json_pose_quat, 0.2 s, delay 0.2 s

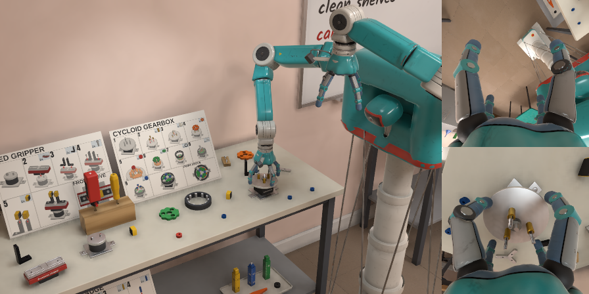R 289 -412 68, 0 0 -100, -5 -100 0, 101, tips 0 -54 123, 65 0 123, 0 60 121, -64 0 123. L 409 93 607, 0 0 -100, 0 -100 0, 126, tips 0 73 123, 73 0 123, 0 -73 123, -73 0 123. Base. Camera 1378 1093 1151, -45 -77 -45, -86 51 -1
{"right": {"position": [0.289, -0.412, 0.068], "rotation": [0.001, 1.000, -0.025, 0.001], "gripper": 0.101, "thumb": [0.000, -0.054, 0.123], "index": [0.065, 0.000, 0.123], "middle": [0.000, 0.060, 0.121], "ring": [-0.064, 0.000, 0.123]}, "left": {"position": [0.409, 0.093, 0.607], "rotation": [0.000, -1.000, 0.000, 0.001], "gripper": 0.126, "thumb": [0.000, 0.073, 0.123], "index": [0.073, 0.000, 0.123], "middle": [0.000, -0.073, 0.123], "ring": [-0.073, 0.000, 0.123]}, "base": [0.000, 0.000, 0.000]}

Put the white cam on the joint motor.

{"right": {"gripper": 0.097, "thumb": [0.000, -0.060, 0.123], "index": [0.055, 0.000, 0.123], "middle": [0.000, 0.052, 0.123], "ring": [-0.056, 0.000, 0.123]}, "left": {"position": [0.409, 0.092, 0.607]}}
